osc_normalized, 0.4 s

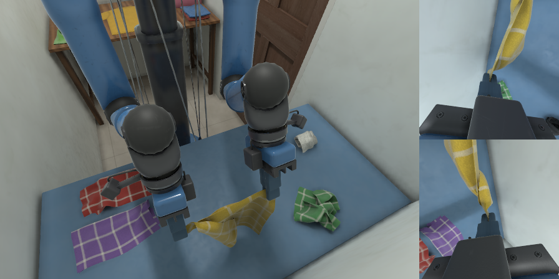R 581 -108 1008, 46 0 -89, 89 4 46, 2. L 575 96 1035, 50 3 -87, -87 -6 -50, 2. Base. Camera 694 -95 1444, -57 22 -79, 33 94 2

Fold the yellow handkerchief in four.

[-0.051, 0.005, -0.097, 0.338, 0.063, -0.070, 1.00, -0.008, -0.086, 0.083, 0.008, -0.020, 0.007, 1.00, 0.000, 0.000, 0.000]
